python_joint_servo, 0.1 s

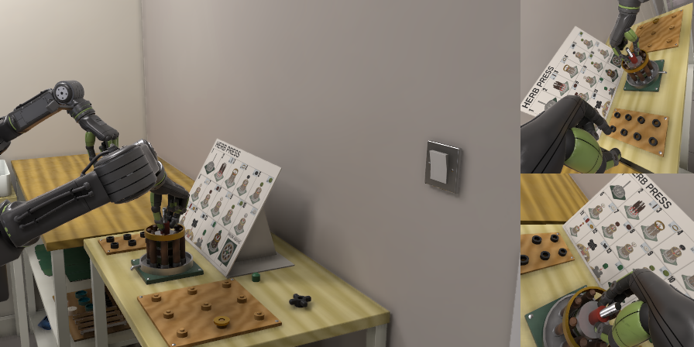R joints 122 33 -109 108 -94 55 -124, 490 -45 115, -1 5 -100, 91 42 1, 14, tips 15 28 124, 23 60 126, 6 55 125, -10 43 56, -22 42 51. L joints 114 66 -79 105 113 -82 -5, 425 246 214, 0 0 -100, -64 77 0, 12, tips 15 -28 124, 15 -66 126, 7 -43 74, -10 -40 66, -21 -39 60. Torso joints 291. Base. Camera -75 -1425 614, 50 83 -24, 86 -52 0
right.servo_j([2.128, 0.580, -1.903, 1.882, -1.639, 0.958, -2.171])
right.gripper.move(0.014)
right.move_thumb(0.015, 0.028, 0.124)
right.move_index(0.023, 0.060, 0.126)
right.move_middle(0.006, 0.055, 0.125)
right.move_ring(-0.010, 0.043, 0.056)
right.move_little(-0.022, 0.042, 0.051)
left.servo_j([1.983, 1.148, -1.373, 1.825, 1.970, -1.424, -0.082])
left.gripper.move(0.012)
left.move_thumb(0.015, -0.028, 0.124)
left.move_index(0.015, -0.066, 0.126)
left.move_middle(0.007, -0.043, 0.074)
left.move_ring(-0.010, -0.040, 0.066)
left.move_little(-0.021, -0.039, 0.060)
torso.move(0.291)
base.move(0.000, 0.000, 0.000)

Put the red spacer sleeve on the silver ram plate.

right.gripper.move(0.000)
right.move_thumb(0.016, 0.035, 0.123)
right.move_index(0.023, 0.056, 0.124)
right.move_middle(0.006, 0.052, 0.123)
right.move_ring(-0.011, 0.042, 0.056)
right.move_little(-0.021, 0.041, 0.052)
left.gripper.move(0.011)
left.move_index(0.015, -0.065, 0.126)
left.move_middle(0.006, -0.043, 0.073)
